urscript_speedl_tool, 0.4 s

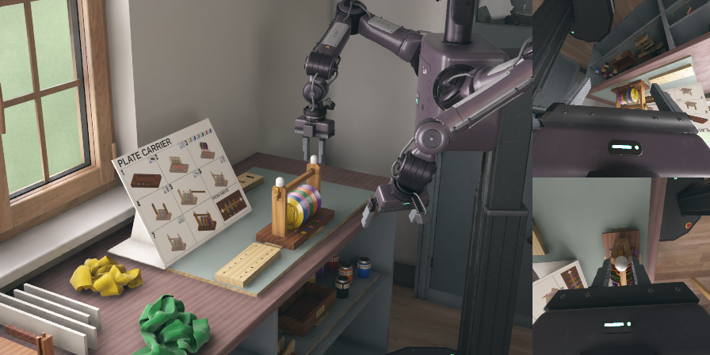R 147 768 2138, 1 100 0, 87 -1 -50, 37. L 292 733 1615, -14 82 55, -97 0 -25, 110. Base. Camera 973, 0 36 93, 100 0 0

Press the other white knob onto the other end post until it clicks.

speedl(in_tool([0.001, 0.000, -0.031, 0.00, 0.00, 0.00]), a=5) # right
rq_move(168) # right
speedl(in_tool([0.000, 0.000, 0.000, 0.00, 0.00, 0.00]), a=5) # left
rq_move(0) # left
set_base([0.000, 0.000, 0.000])
